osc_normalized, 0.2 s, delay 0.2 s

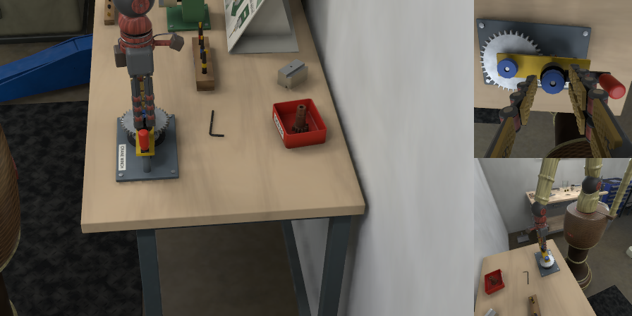R 488 -10 139, -1 0 -100, -24 -97 1, 42. Camera 69 -1293 1181, 34 67 -66, 90 -44 1

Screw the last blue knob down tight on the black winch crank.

[-0.001, -0.002, 0.002, 0.008, -0.008, 0.007, 0.74]
